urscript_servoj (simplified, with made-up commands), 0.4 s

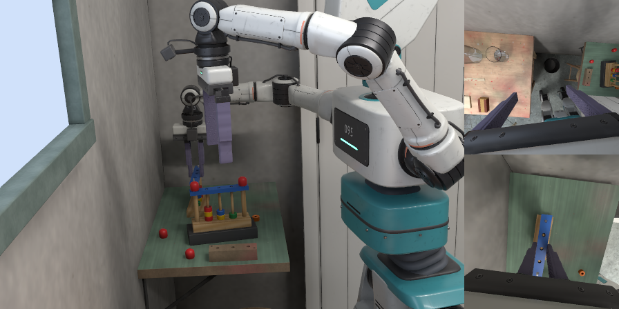R joints 100 77 -102 65 -88 89 -88, 426 -625 122, 1 -1 -100, -97 25 -1, 25. L joints 144 13 -126 65 -36 99 -141, 473 121 415, 0 0 -100, 0 -100 0, 128. Torso joints 385. Base. Camera 674 1291 750, -18 -94 -28, -98 21 -6
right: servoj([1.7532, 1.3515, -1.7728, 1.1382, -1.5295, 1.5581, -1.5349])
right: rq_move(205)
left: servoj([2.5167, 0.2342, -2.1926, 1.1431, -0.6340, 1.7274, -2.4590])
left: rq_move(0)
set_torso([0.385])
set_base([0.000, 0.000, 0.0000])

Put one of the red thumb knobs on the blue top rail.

right: servoj([1.7577, 1.3514, -1.7719, 1.1443, -1.5377, 1.5638, -1.5298])
right: rq_move(171)
